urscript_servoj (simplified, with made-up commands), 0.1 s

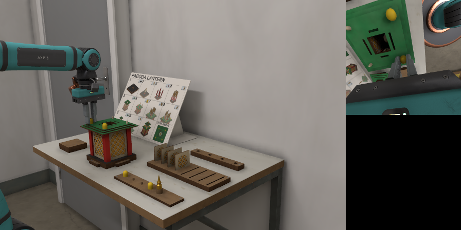R joints -24 -22 119 0 83 -79, 398 147 160, 0 0 -100, -98 -22 0, 16. Camera 22 -1142 502, 48 84 -25, 87 -50 -2
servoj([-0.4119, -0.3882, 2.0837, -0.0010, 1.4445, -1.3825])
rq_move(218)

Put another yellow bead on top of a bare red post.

servoj([-0.4119, -0.3877, 2.0868, -0.0009, 1.4419, -1.3826])
rq_move(193)
